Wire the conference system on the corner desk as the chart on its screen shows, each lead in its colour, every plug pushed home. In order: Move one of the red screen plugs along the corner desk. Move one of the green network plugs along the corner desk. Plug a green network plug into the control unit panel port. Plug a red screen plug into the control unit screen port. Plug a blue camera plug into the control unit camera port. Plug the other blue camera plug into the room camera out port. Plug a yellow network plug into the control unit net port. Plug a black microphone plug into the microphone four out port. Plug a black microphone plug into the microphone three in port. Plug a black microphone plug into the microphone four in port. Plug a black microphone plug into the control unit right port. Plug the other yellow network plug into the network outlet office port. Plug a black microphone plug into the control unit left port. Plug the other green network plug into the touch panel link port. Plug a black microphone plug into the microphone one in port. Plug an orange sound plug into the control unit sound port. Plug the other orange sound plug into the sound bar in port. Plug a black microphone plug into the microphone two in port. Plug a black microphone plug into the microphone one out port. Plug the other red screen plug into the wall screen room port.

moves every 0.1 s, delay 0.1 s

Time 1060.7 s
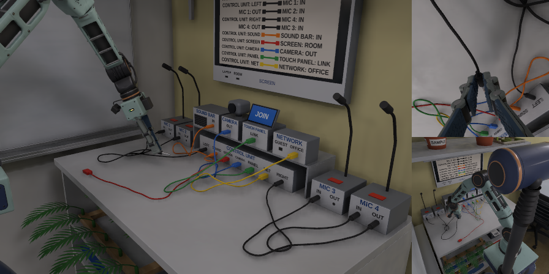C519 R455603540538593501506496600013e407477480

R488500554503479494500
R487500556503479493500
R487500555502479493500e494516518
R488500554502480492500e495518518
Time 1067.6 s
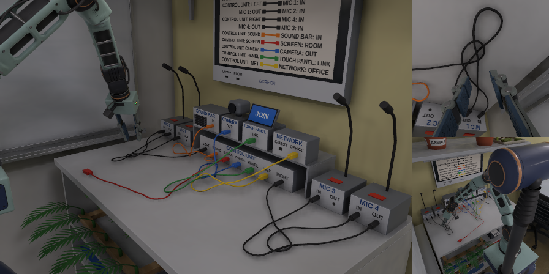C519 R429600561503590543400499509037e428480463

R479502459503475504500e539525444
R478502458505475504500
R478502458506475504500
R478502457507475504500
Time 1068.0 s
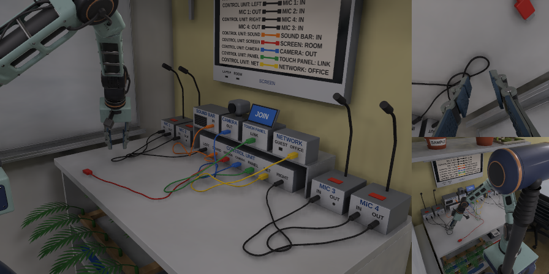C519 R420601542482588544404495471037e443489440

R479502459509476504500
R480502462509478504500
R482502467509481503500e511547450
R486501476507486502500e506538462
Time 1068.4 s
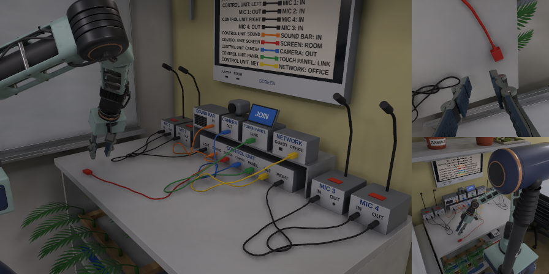C519 R411602524463581545421497439037e453506415

R492501485504491502500e502524478
R497501494502496501500e500509492
Re500503498
hold
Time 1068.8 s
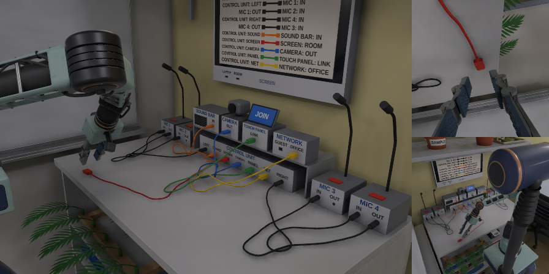C519 R407602516455576546430501428037e454516404

hold
R494510505499499501500
R488520510498498501500
R490524509
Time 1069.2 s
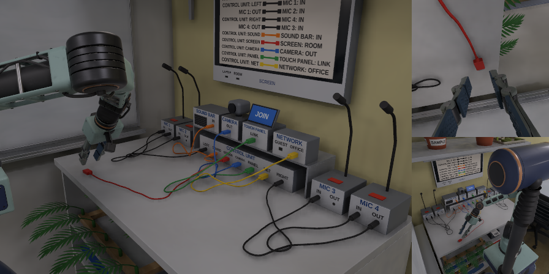C519 R406604517454576545431501428037e455517406

R495522504
R499516500
R500510500
R500505500
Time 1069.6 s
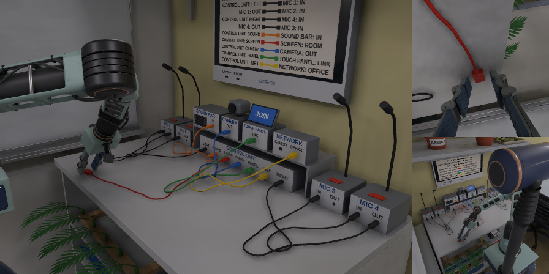C519 R403613519453577544432499427037e457521413

hold
hold
R500502500499500500490
R500502500499500500490
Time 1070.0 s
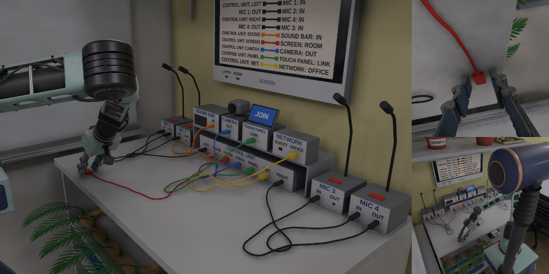C519 R403613519453577544431500427037e457521413

R500502500499500500465
hold
hold
hold
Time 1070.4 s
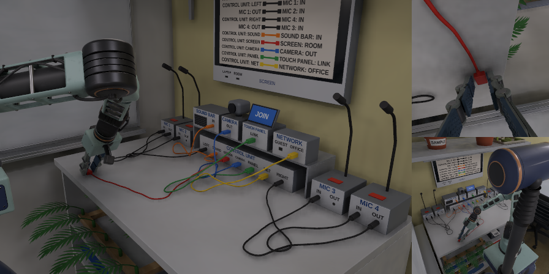C519 R403613520453577544431500427021e457521413

R499502499
hold
R500494499
R502479498499501500500e497492490
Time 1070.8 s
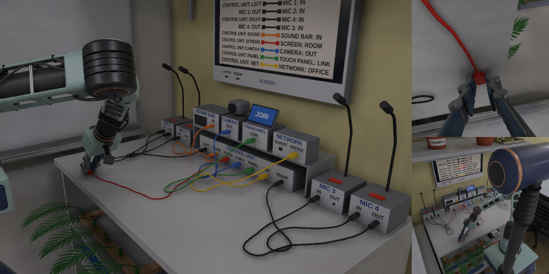C519 R403613520453577544431500427019e457521414

R511464500497506499500e492476489
R523455502494512498500e485456493
R530454505492518498500e480447497
R534456507491522498500e476446502
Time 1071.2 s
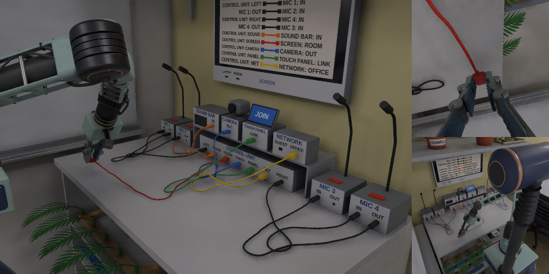C519 R408600520459580544425498434019e453509410

R536460507491524497500e473448505
R537462508493525497500
R536463508495524497500
R538463509496524496500
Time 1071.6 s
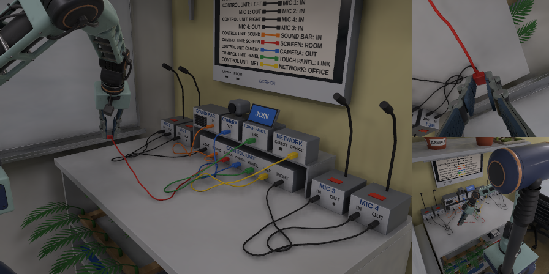C519 R424582523478587544406494465019e441486411

R541465511497525496500
R544470514498525496500
R549473518499524496500
R550478521500522496500e489488526
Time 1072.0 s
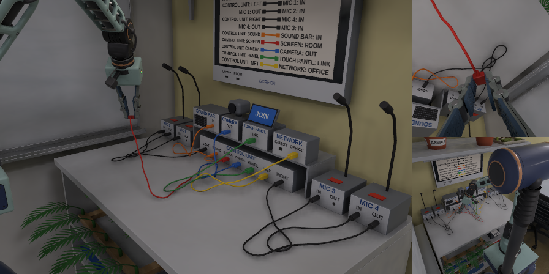C519 R442567528500590544400498502019e428471417

R550482523502520496500
R551484524503519496500
R552484524504519495500
R551485524504519495500
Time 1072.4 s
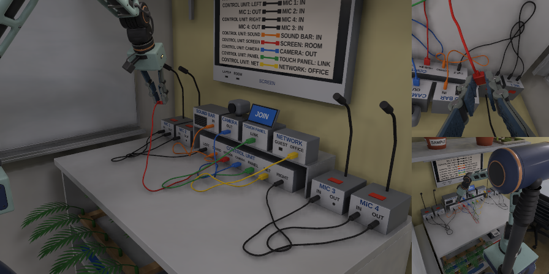C519 R464558538517589542406502534019e426469429

R552485524505519495500e505508529
R552486524506518495500
R552487524507518496500
R552487525507517496500
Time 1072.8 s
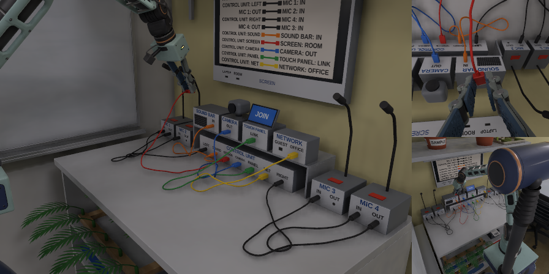C519 R486552549534585541419503559019e428472442

R549491526506514495500
R547494527505511496500
R540498525503507497500e514533531
R529503520
